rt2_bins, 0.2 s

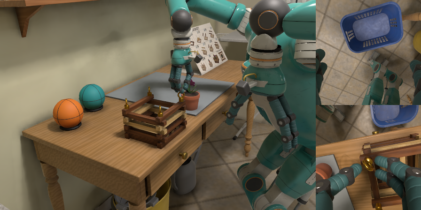R 409 -10 175, 0 0 -100, 72 70 0, 19, tips 0 -19 145, 12 18 147, -12 17 147. L 310 424 219, 0 0 -100, 56 -83 1, 126, tips 0 75 145, 12 -74 147, -12 -74 147. Base. Camera 551 946 514, -5 -92 -39, -100 7 -5

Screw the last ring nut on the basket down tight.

0 128 126 128 128 127 219 216 128 128 128 128 128 128 128 128 128 128 128 128 128 128 128 0 128 128 128 128 128 128 128 128 128 128 128 128
